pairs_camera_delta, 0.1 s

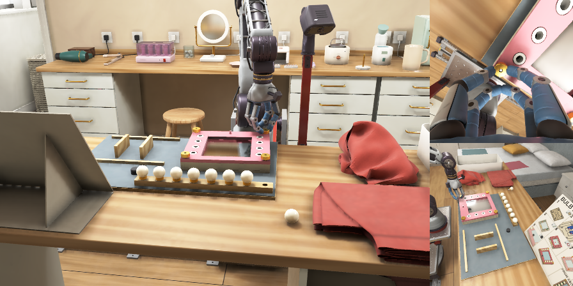R 152 -52 1332, 3 93 37, -86 21 -46, 16, tips 19 -16 146, 18 16 146, -18 5 141, -18 -5 141. Base. Camera 1314, -2 -93 -37

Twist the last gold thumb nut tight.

position x=+0 y=-1 z=+0 rotation rx=-0.2 ry=+1.0 rz=+0.5 grip=-15 thumb thumb_x=-1 thumb_y=+27 thumb_z=-14 index index_x=+0 index_y=-37 index_z=-22 middle middle_x=+0 middle_y=-24 middle_z=-15 ring ring_x=+0 ring_y=+24 ring_z=-15 | base forward=+0 left=+0 turn_left=+0.0
